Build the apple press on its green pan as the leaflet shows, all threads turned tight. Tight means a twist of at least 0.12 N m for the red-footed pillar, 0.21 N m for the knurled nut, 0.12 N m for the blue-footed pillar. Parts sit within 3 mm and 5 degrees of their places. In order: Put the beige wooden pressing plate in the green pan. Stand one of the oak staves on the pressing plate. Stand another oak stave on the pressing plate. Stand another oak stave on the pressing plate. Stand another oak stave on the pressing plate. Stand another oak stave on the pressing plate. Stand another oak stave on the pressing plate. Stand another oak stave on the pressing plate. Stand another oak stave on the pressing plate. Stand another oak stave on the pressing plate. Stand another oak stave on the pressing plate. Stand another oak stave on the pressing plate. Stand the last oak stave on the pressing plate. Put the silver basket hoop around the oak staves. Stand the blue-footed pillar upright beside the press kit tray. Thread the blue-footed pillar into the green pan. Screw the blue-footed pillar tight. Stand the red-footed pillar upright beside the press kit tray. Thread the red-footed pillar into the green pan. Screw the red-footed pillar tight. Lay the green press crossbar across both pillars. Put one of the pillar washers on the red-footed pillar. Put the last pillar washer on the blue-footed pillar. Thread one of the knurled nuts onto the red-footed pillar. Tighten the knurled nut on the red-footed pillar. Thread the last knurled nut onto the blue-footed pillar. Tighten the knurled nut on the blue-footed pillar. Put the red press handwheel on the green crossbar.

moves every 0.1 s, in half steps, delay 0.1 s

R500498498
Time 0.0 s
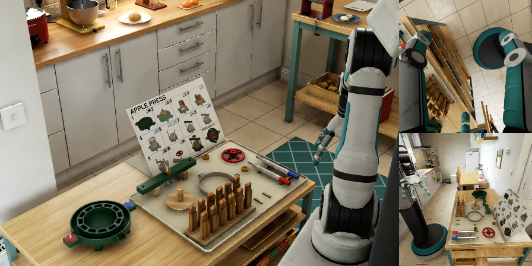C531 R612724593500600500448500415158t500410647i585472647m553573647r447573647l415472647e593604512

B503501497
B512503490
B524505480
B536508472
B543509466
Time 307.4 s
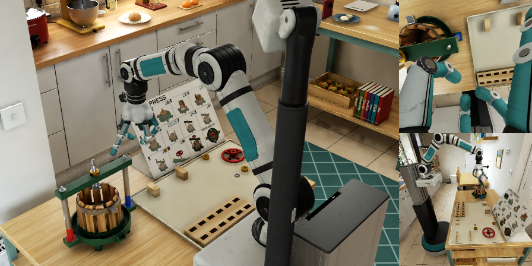C531 R455725619499600499594500466032t500476633i613463629m514519632r486519632l387463629e516627545

R609514576500522500500
R610520574500522500500
R608524574500524498500
R608528574502522498500
R606534574502522500500
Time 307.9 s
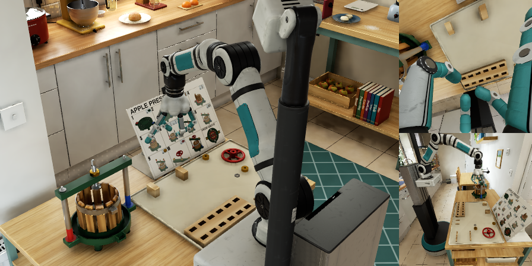C531 R484731639500600499585500447032t500476633i613463629m514519632r486519632l387463629e526629554

R604540572500520500500
R604546570500520498500
R600552568502518498500
R596558565502518500500
R593568563502516500500
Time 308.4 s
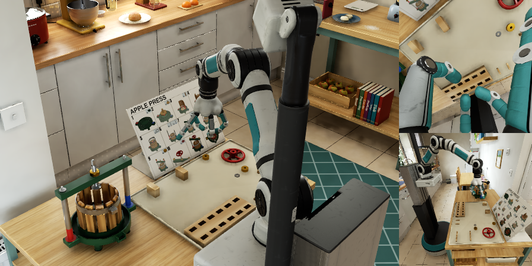C531 R511744659500600499574500432032t500476633i613463629m514519632r486519632l387463629e535638568

R589576560502516500500
R581586556502514498500
R572596549502512498500
R559608540502510500500
R547614530502508500500
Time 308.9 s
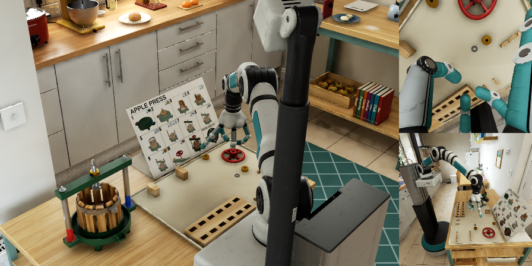C531 R534767674500600499564499423032t500476633i613463629m514519632r486519632l387463629e544658582

R532612519
R517602510502502500500
R506576505
R500550500
R498522498
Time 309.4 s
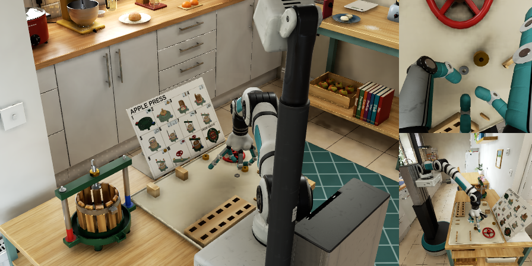C531 R540793679499600499561500421032t500476633i613463629m514519632r486519632l387463629e547681590

hold
hold
hold
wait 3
R497496494
hold
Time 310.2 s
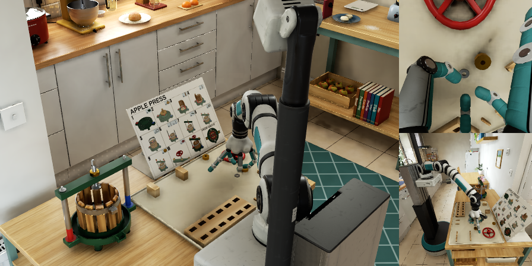C531 R540795679499600500561500421032t500476633i613463629m514519632r486519632l387463629e547683590

hold
hold
R500508496
R501522494
R499536494500500498500
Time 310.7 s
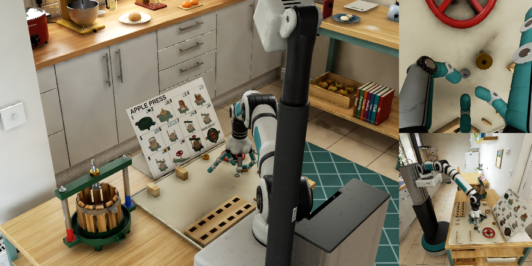C531 R539797678499600500561500421032t500476633i613463629m514519632r486519632l387463629e547683590

R498544496
R498538496
R500524496
R500510498
hold
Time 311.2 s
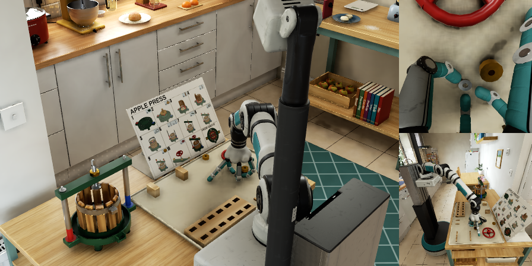C531 R539806678500600500561499421032t500476632i613463629m514519632r486519632l387463629e546691590

hold
Rt500501501m499499501r501499501
Rt500504501m498497501r503496501
Rm497496500
Rt500504500m497496500r503496500
Rt500504500m497496500r503496500
Rt500504500m497496500r503496500
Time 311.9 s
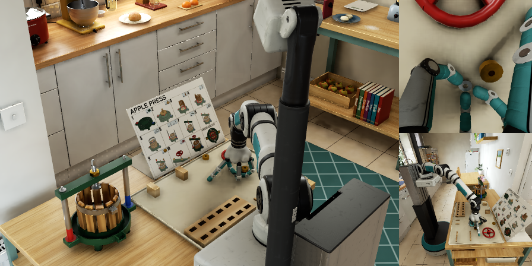C531 R539806678500600500561500421023t500481632i613463629m511516632r489515633l387463629e546692590

Rt500504500m497496500r503496500
Rt500499500m497496500r500501500
Rt500501499m499499499r501499499l501500501
Rt500503497i497501503m499498497r502497497l504501503
R500500496i494502506r502497498l506502505
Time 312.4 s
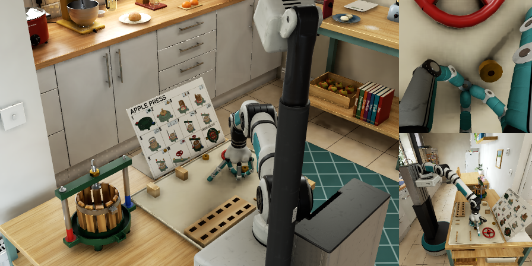C531 R539806678500600500561500421016t500483632i613463629m509512633r491513632l387464629e546692590

R500492496i493503506l506502505
R500484496i493503506m499499499l506502505
R500480498i494502505l506502505
R500478496i494502504r501497498l506502504
R500478496i497501502l506502504
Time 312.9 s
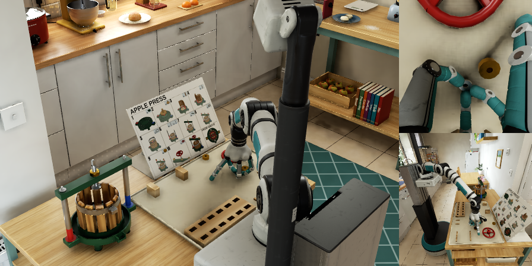C531 R539803678500600500561500421016t500483632i604466637m509512632r491513632l397466637e546689590

R500478498i498500501l506502504
R500478498i497501502l506502504
R500480498
R498486498
hold
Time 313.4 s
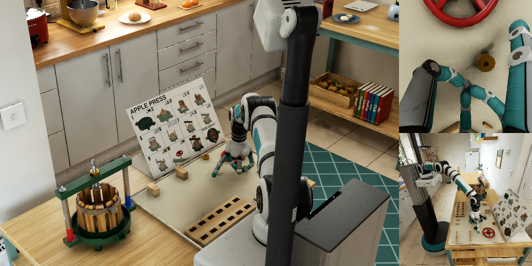C531 R539798678500600500561500421016t500483632i598468641m509512632r491513632l405469643e546685590

hold
hold
R498484496
R495466491
R479446484500496500500
R462432476500492500500
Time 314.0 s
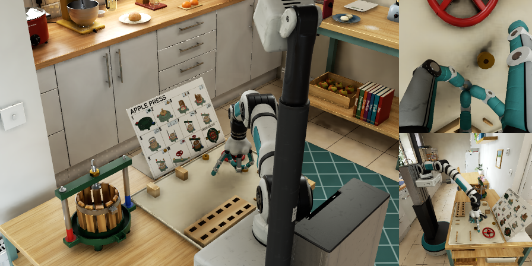C531 R538795678500600500561500421016t500483632i598468641m509512632r491513632l405469643e546681589

R439418464500486500500
R422414453500482500500
R413416446500478500500
R407422443498476500500
R403426443498476500500
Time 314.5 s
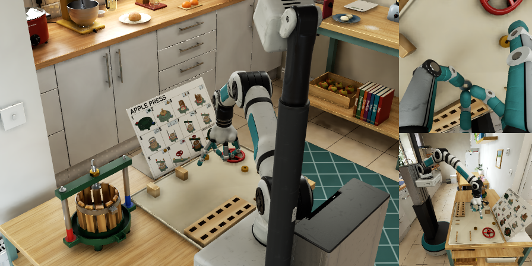C531 R521775668500600501572500430016t500483632i598468641m509512632r491513632l405469643e538659582

R401430441500476500500
R401434439500474502500i499500501m499499500r500496498
R401436439498474502500
R399438440498474500500i499500500
R397442440498472500500i503499498
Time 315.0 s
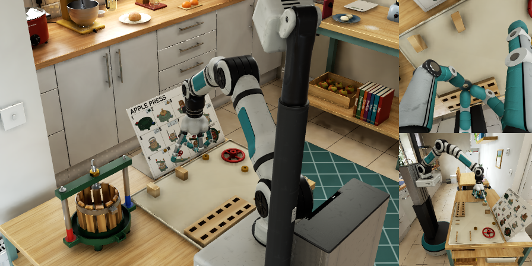C531 R495757653500600501586500449016t500483632i598468641m509512632r490512632l405469643e527644569

R397444438498472500500t500503499i503499498r502498498
R397446438500472502500i501500499l500500499
R395448438500472502500i501500499l499500499
R395452436500472500500i501500499
R393456438500472500500i499500501
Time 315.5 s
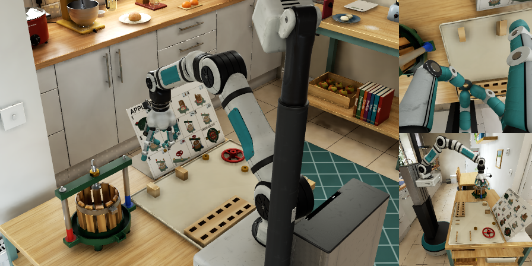C531 R466742636500600501596500473016t500484632i599468640m509513633r490512632l406469643e517637558

R395462438498474502500i497501501m499498498
R409476445498476502500i498501501
R426490455500480500500m498498498l501500500
R456508474500488500500t500503498i497501502
R485518491l501500501
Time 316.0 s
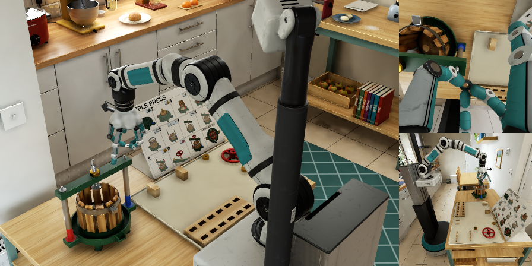C531 R440735621501600501600499496016t500484633i597469641m509513632r490512632l405469642e506638551

R500514498
Rl501500501
R504498500500500502500
R504498500
R504500500
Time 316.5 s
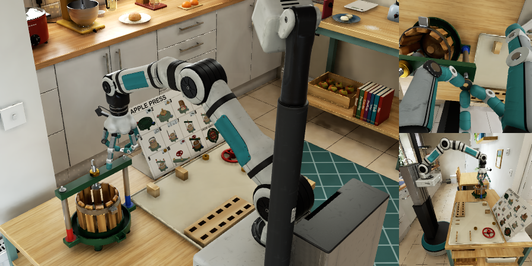C531 R437737620500600500600500498016t500484633i594470643m509513632r490512632l406469643e505640551

R504506498
R506514499
R506516501
R506516501
R504514500r502499499
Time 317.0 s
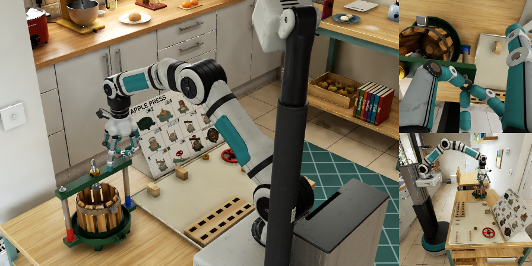C531 R437740620500600500600500498016t500484633i594470643m509513632r490512632l406469643e505640552

R504514498
R502518498
R502522500
R502514500
R504502500
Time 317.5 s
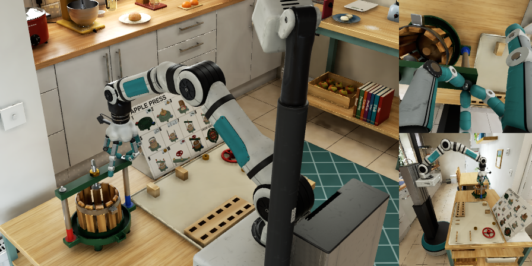C531 R438745620500600500600500498016t500484632i594470643m509513633r491512632l406469643e504642553

hold
Rt500502498m498499498
Ri502499499r501499499l498499499
Ri503499498l496499498
R504498500i503499498m498499499l496499497
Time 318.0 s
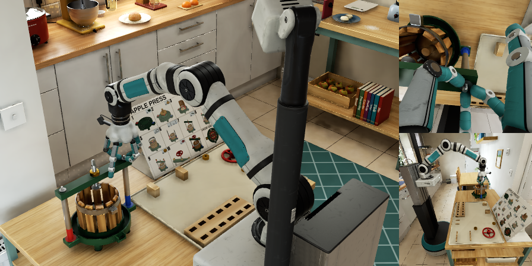C531 R438746620500600500600500498016t500484632i595469643m509513632r491512632l406469643e504642553

R506498503i503499498
hold
R506500501i501500499r502499499
Rt500503498i499500500r502498499l500500501
Ri498501501l502501501
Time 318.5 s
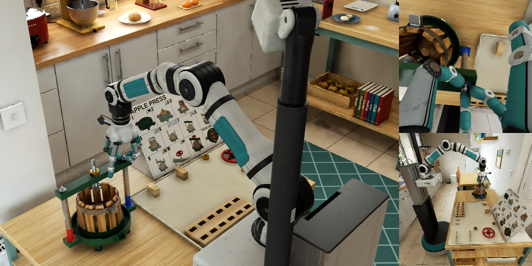C531 R438746620500600500600500498016t500484632i598468640m508513632r491512632l402468640e504642553

Rt500502499i499500500m500499500r501499499l501500501
Rt500501500i501500500m500499500r500500499l500500499
Rt500499500m500501500r500501500
Rm501501500r499501500
Rt500498500m501502500r499501500
Rt500498500r499502500
Rt500495500m503504500r497504500
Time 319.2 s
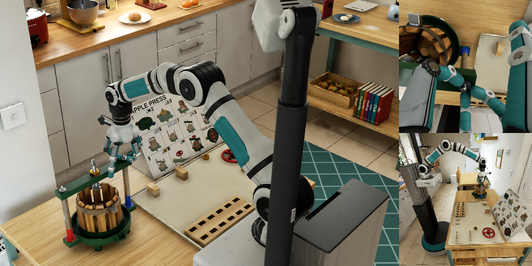C531 R438746620500600500600500498018t500482632i598468641m509514632r490513632l402468640e504642553

Rt500493500i507498495m504505500r496506500l494498496
Rt500495500i511496492m504505500l492497495
Ri511496491m503503501l488496492
R502490500i508497493l491497493
R502478500t500501501l494498495
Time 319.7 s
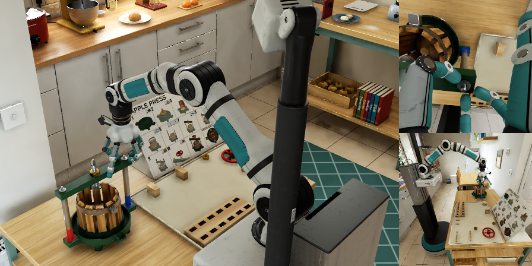C531 R438746620500600500600500498032t500475632i608465633m513519632r486519632l392465633e504642553

R502460498i503499497
R504440498
R504434500
R502448500
R502470500
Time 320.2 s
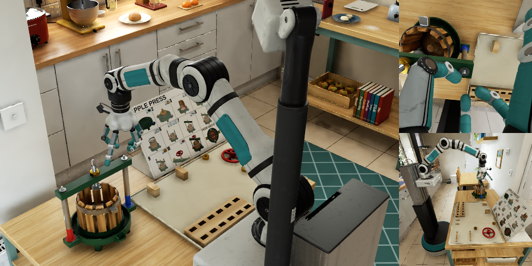C531 R438733620500600501600500498032t500476633i612464629m514519633r486520632l388463629e506638551

hold
R504494500
hold
hold
B500498500
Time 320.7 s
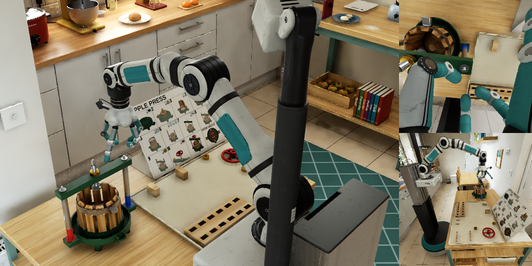C531 R438731620500600500600500498032t500476633i612464629m514519633r486520632l388463629e507638550

B500491500
B501480500
B501468500
B501458500
B501450500
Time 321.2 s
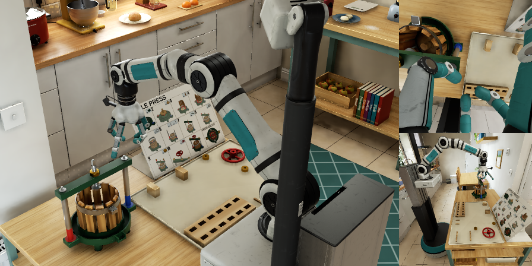C531 R445731628500600500600500498032t500476633i612464629m514519633r486520632l388463629e512638556

R502498498 B502443499
B502438499
B502434500
B502433500
B502434500
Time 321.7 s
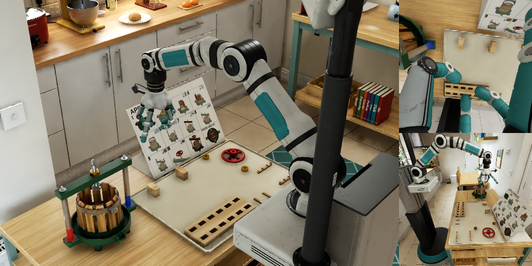C531 R467731652500600500600500498032t500476633i612464629m514519633r486520632l388463629e533638579

B501438499
B501443500
B502449500
B502457500
B501467499
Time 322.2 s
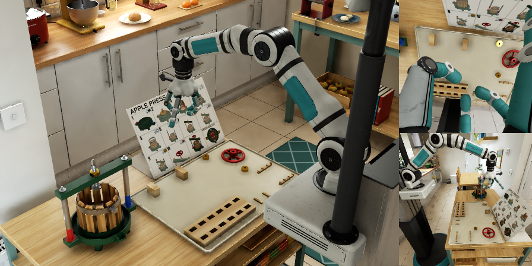C531 R488731675500600500600500498032t500476633i612464629m514519633r486520632l388463629e555638603

B500478500
B500490500
hold
hold
hold
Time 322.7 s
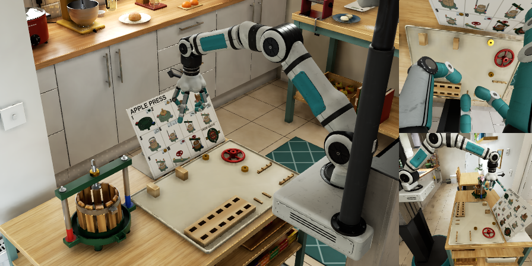C531 R493731681500600500600500498032t500476633i612464629m514519633r486520632l388463629e562638611

hold
hold
Rt500495504i498501502m503503504r497503505l502501502
Rt500479512i491503507m513517513r488517513l509503507
R502498498t500461515i482506513m527536516r474536516l518506513
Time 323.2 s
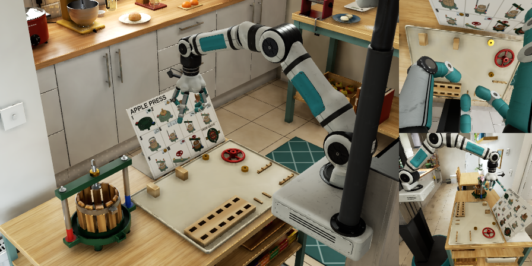C531 R494731681500600500600500498038t500473636i611464630m516521635r484522635l389464630e562638611

Rt500446509i477507514m533546509r467546509l523507514
Rt500456501i482506510r475534501l518506510
Rt500474497m514520496r485520496
hold
Rm503504499r497504499
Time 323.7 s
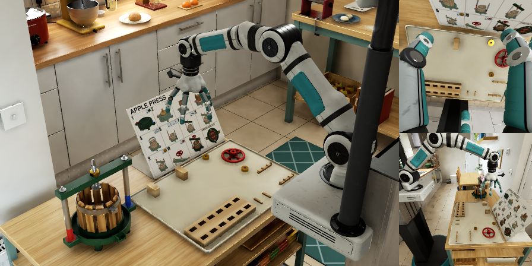C531 R493731681500600500600500498158t500411647i587472646m551570647r449571647l413472646e562638611

Ri499500501
Rt500502500i498501501m499499500r501499500l502501500
R502486500t500508500i494502500m497495500r503495500l505502500
R504468500t500511500i491503500m495493500r505493500l507502500
R504438500t500511500i490503500m495492500r506492500l509503500
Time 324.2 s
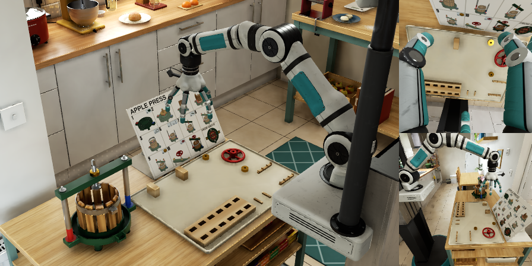C531 R493729681500600500600500498155t500416647i581474647m550569647r449569647l418473647e562637611

R504410498t500508500i491503500m494492500r506492500l509503500
R506408499500498500500t500506500i491503500m494492500r506492500l510503500
R510424497500494500500t500504500i490503500m494492500r506492500l510503500
R531466495504474498500t500504500i489503500m494491500r507491500l510503500
R559508489511446495500t500506500i489503500m494491500r507491500l511503500
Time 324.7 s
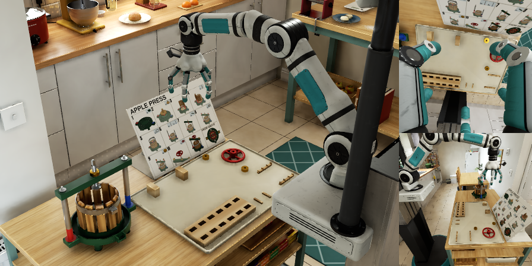C531 R495709681499600501600501502126t500428647i566479647m541557647r459557647l433478647e565633608

R579550497513420489500t500507500i489504500m493491500r507491500l511504500
R581580514515404485500t500508500i489504500m493491500r506491500l511504500
R567602536514400481500t500508500i489504500m493491500r507491500l511504500
R549608555512404477500t500508500i489503500m493491500r507491500l511503500
R528612569510414477500t500508500i489503500m493491500r507490500l511503500
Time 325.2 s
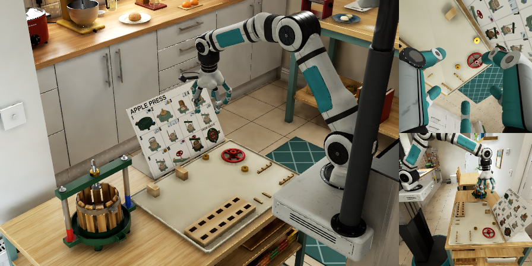C531 R513728685506599515567485572095t500439647i550484647m531543647r469543647l449484647e572626604

R515610576508424477500t500509500i489503500m493491500r507490500l511504500
R503608577506432478500t500510500i489504500m493491500r507490500l511504500
R495608576506440478500t500510500i489504500m493490500r507491500l511504500
R491612574504450480500t500510500i489504500m493490500r507491500l511503500
R490614569503456484500t500511500i489504500m493490500r507491500l511504500
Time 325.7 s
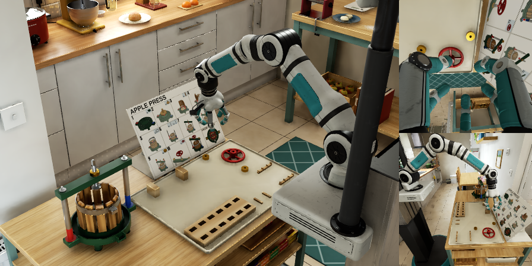C531 R515758706513596526505473596062t500454647i533489647m521529647r479529647l466489647e563644619

R489614555503466488500t500511500i489504500m493491500r507490500l511504500
R490610539503478492500t500511500i489504500m493491500r507490500l511504500
R494588522502488496500t500511499i494502499m496494499r503495499l511503499
R499558508502494498500t500511499i494502499m496494499r503495499l506502499
R502528502t500511500i495501500r503496500l505501500
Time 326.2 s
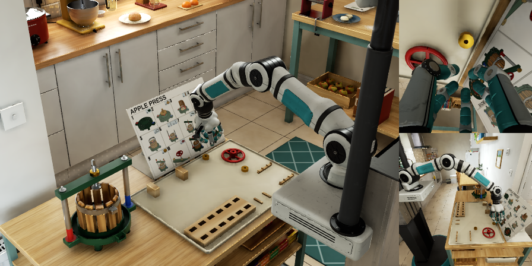C531 R512786717515594530480473594030t500472646i519494647m512517647r488517647l482494647e556671630

Rt500510500m498497500r502497500
Rt500503498i492502496m495493496r505493496l508503496
R500498498t500499500i499500500m500499500r501499500l501500500
Rt500502501
Rt500506498i494502497m496495497r504495497l506502497
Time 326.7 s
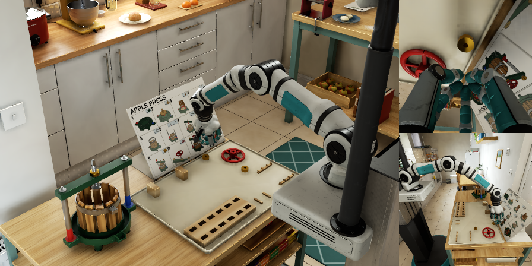C531 R512789717515594531480472594016t500480646i513495646m508511646r492512646l487496646e556674630

Rt500514493i482506489m489485489r511485489l517506489
R500496498t500501501i502499501m501502501r499502501l498499501
Rt500497503i507499503
hold
hold
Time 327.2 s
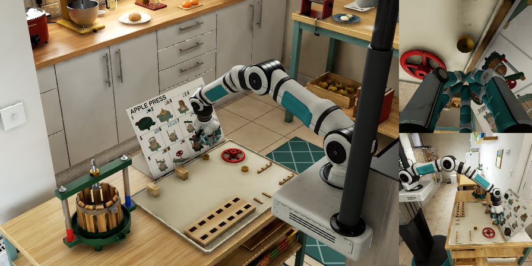C531 R512789717515594531480472594014t500484647i513496646m509512646r492512646l487495646e556674630

R500512496r499501500
R501526492
R501532494
R502530496
R502524498
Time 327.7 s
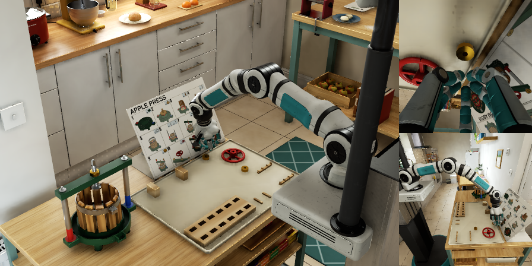C531 R512794716515594531480473594016t500484647i515495647m509513646r491513646l486495647e555677631

R502518498
R502512498
R502508500
R502504500
R502502496
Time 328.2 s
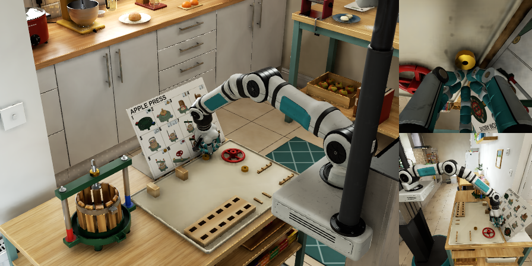C531 R512799716515594531480472594016t500484647i515495647m509513646r491513646l486495647e555681631

R497498486
R490496475
R485498464
R484498458
R482498456
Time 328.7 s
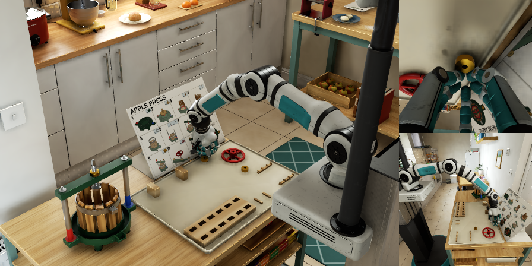C531 R509799711515594531480472594016t500484647i515496646m509513646r491513646l486495647e553679629

R482498458
R485498464
R489496471
R495490484
R502482498
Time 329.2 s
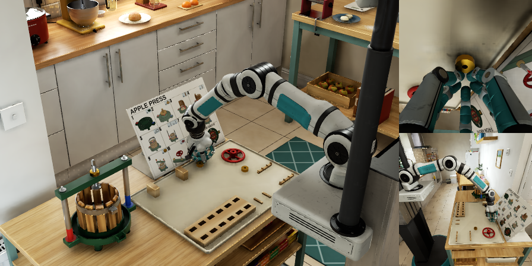C531 R504798701515594531480472594016t500484647i515496646m509513646r491513646l486495647e550674625

R504472502500502502500
R502468500498506504500
R499468490491526513500
R496476482482548522500
R492488477475562528500
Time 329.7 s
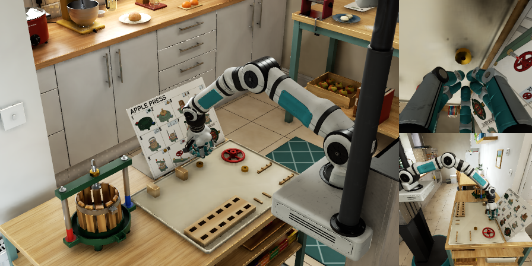C531 R504792700512596525495476597016t500484647i515496646m509513646r491513646l486495647e551669625

R490496475471568527500
R490500477474558522500
R494500483479542514500
R499500490487522507500
R502500496496508502500
